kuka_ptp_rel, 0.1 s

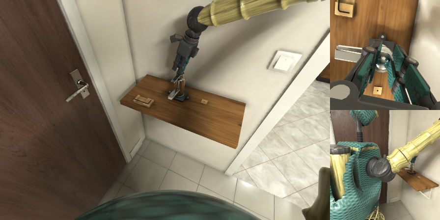R joints 135 31 40 101 -51 -48 -8, 791 -124 182, 18 22 -96, 78 -62 0, 22. Torso joints 598. Base. Head -4 47. Camera 128 -6 587, 68 -5 -73, -7 -100 0

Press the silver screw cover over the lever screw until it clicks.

PTP_REL {A1 0.02, A2 0.05, A3 -0.07, A4 0.10, A5 -0.06, A6 0.11, A7 0.02}
GRIP(0.0)
